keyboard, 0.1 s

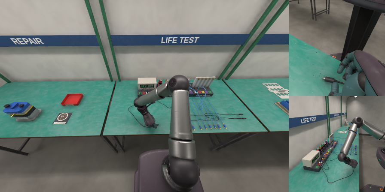R 93 750 372, 47 88 12, 24 0 -97, 12, tips 18 28 107, 17 66 108, 6 44 74, -10 40 66, -21 39 59. Base. Camera 786, 0 74 67, 100 0 0

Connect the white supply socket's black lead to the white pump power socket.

> d3 f11
